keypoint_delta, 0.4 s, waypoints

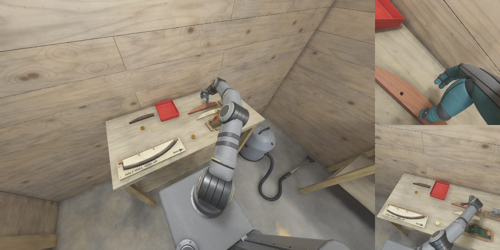R 125 596 725, 0 100 0, -43 0 90, 53, tips 13 6 105, 18 72 105, 4 73 106. Base. Camera 1554, 0 77 63, 100 0 0

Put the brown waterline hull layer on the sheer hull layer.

R501553502498500501500499502t500500500i500499500m500498500
